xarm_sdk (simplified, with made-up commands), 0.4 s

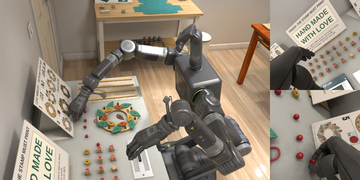R 691 -13 838, 18 -11 -98, 59 81 2, 4, tips 15 34 125, 16 62 126, 7 44 71, -10 40 63, -21 39 58. L 425 480 1108, 2 0 -100, -100 0 -2, 96, tips 15 12 123, 21 -106 124, 4 -106 125, -13 -107 122, -28 -104 102. Base. Camera 597 1098 1898, -16 -77 -62, -98 17 3
right.set_servo_cartesian([690.7, -12.7, 838.3, 178.7, 12.1, 143.4])
right.set_gripper_position(32)
right.move_thumb(15.1, 34.3, 124.8)
right.move_index(15.5, 62.1, 125.8)
right.move_middle(6.7, 43.7, 71.4)
right.move_ring(-9.7, 40.3, 63.4)
right.move_little(-21.4, 39.2, 57.5)
left.set_servo_cartesian([424.7, 480.2, 1108.4, -178.6, -0.2, -90.0])
left.set_gripper_position(850)
left.move_thumb(15.1, 12.0, 123.1)
left.move_index(21.1, -105.7, 124.2)
left.move_middle(4.0, -106.2, 125.3)
left.move_ring(-12.5, -106.9, 121.5)
left.move_little(-28.1, -104.4, 102.2)
base.move(0.0, 0.0, 0.0)

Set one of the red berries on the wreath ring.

right.set_servo_cartesian([668.0, -20.2, 890.6, 178.6, 12.2, 143.4])
right.set_gripper_position(0)
right.move_thumb(15.8, 39.5, 123.9)
right.move_index(16.2, 57.3, 124.7)
right.move_middle(6.7, 43.6, 69.3)
right.move_ring(-9.7, 41.3, 62.3)
right.move_little(-20.6, 40.2, 56.3)
left.set_servo_cartesian([424.5, 480.3, 1108.6, -178.6, -0.2, -90.0])
base.move(0.0, -0.2, 0.0)
